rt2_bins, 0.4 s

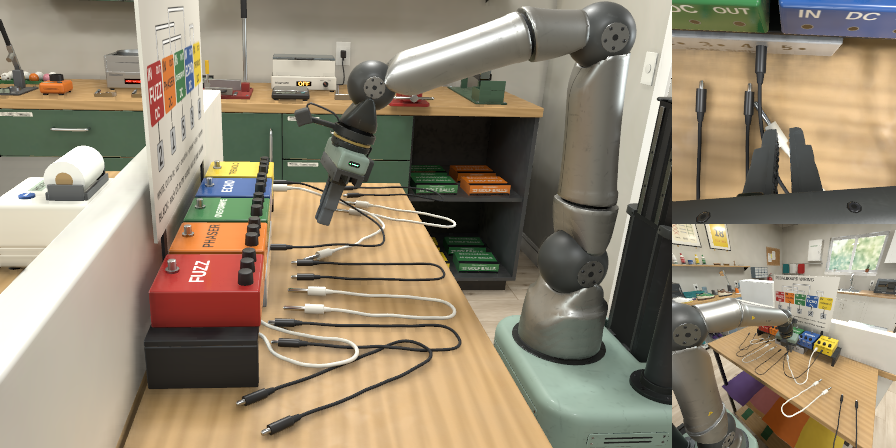R 482 7 72, 32 4 -95, 14 -99 0, 9. Camera 536 941 409, -7 -93 -35, -100 7 3

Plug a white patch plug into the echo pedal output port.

0 128 126 127 128 125 185 233
